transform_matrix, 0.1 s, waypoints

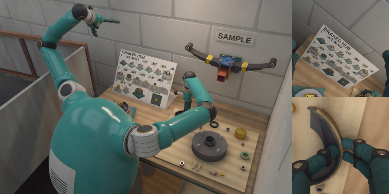R 572 -95 43, 0 0 -100, 91 41 -1, 2, tips 0 -10 146, 12 9 147, -12 9 147. L 410 352 508, 76 21 -61, 54 -72 43, 126, tips 0 75 145, 12 -74 147, -12 -74 147. Base. Camera -410 -679 1010, 58 54 -61, 66 -75 -4
right matrix: -0.411 0.912 -0.005 0.572 0.912 0.411 -0.003 -0.095 0.000 -0.005 -1.000 0.043; gripper: 0.002; thumb: 0.000 -0.010 0.146; index: 0.012 0.009 0.147; middle: -0.012 0.009 0.147
left matrix: 0.350 0.543 0.763 0.410 0.659 -0.722 0.211 0.352 0.665 0.429 -0.611 0.508; gripper: 0.126; thumb: 0.000 0.075 0.145; index: 0.012 -0.074 0.147; middle: -0.012 -0.074 0.147
base: 0.000 0.000 0.000

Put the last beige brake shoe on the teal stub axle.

right matrix: -0.397 0.918 -0.003 0.571 0.918 0.397 -0.002 -0.094 -0.001 -0.004 -1.000 0.059; gripper: 0.000; thumb: 0.000 0.005 0.138; index: 0.012 -0.003 0.142; middle: -0.012 -0.002 0.142
left matrix: 0.350 0.543 0.764 0.410 0.659 -0.722 0.211 0.352 0.665 0.430 -0.610 0.508
base: -0.001 0.000 0.000
